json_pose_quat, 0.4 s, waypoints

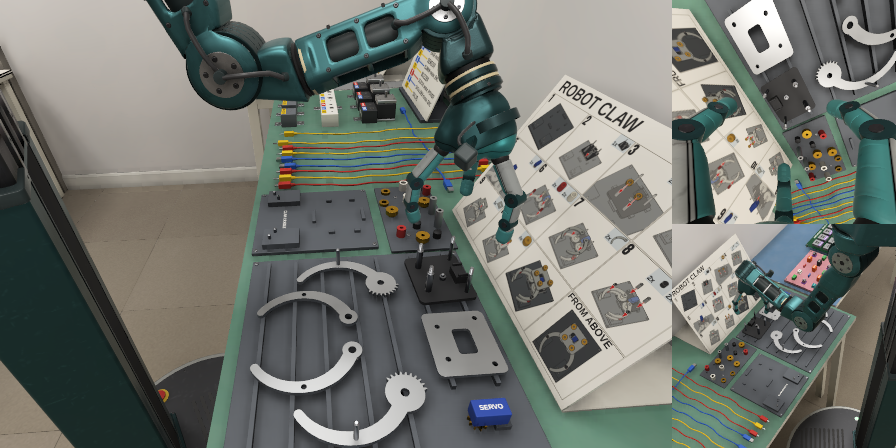R 404 -288 141, 0 0 -100, -7 100 0, 115, tips 0 -69 153, 55 32 154, -55 32 154. Base. Camera 17 -581 446, 43 69 -58, 84 -54 -2
{"arm": {"position": [0.404, -0.288, 0.141], "rotation": [0.001, 0.035, -0.999, -0.001], "gripper": 0.115, "thumb": [0.000, -0.069, 0.153], "index": [0.055, 0.032, 0.154], "middle": [-0.055, 0.032, 0.154]}, "base": [0.000, 0.000, 0.000]}

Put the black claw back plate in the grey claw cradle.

{"arm": {"position": [0.406, -0.288, 0.033], "rotation": [-0.001, 0.034, -0.999, 0.000], "gripper": 0.120, "thumb": [0.000, -0.069, 0.152], "index": [0.059, 0.034, 0.153], "middle": [-0.059, 0.034, 0.153]}}
